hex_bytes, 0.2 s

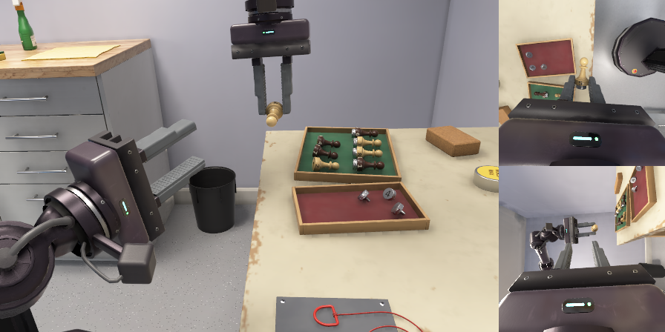R -78 170 414, 61 -15 78, 10 99 12, 38. L 29 180 590, 2 99 -16, -98 5 18, 26. Camera 350, -2 43 90, 100 5 0

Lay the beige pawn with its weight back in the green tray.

8057FC7EC800801800A8559176E8A48B77FD4D8FFF
